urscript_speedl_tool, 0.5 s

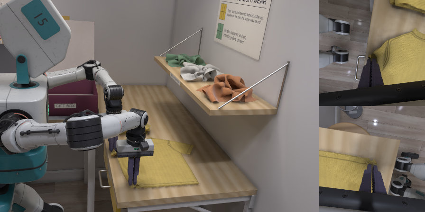R -37 689 978, 0 100 0, -97 0 -26, 5. L -143 683 1204, 0 100 1, 84 -1 54, 2. Base. Camera 1504, 3 36 93, 100 -9 0

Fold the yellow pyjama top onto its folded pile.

speedl(in_tool([-0.001, -0.006, -0.019, -0.07, 0.00, 0.00]), a=5) # right
rq_move(244) # right
speedl(in_tool([-0.003, 0.007, -0.087, 0.01, -0.01, 0.10]), a=5) # left
rq_move(253) # left
set_base([0.000, 0.000, 0.000])
